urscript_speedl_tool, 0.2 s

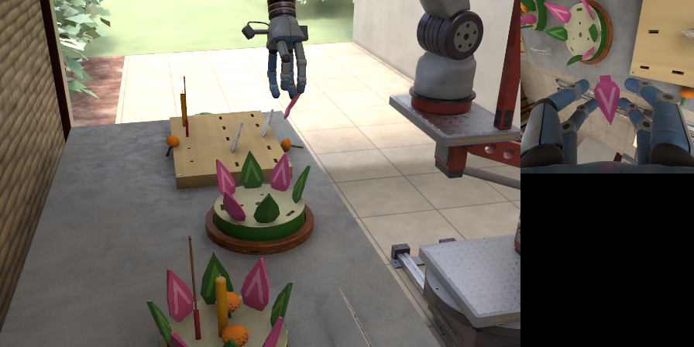R 53 351 1172, 6 87 -49, -25 48 84, 50, tips 18 -33 146, 18 33 147, -18 25 153, -18 -23 150. Base. Camera 1379, -1 43 90, 100 2 0

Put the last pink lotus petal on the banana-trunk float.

speedl(in_tool([0.068, -0.214, 0.127, -0.32, -0.26, 0.97]), a=5)
rq_move(154)
set_thumb([0.000, 0.000, 0.000])
set_index([0.000, 0.000, 0.000])
set_middle([0.000, 0.000, 0.000])
set_ring([0.000, 0.000, 0.000])
set_base([0.000, 0.000, 0.00])
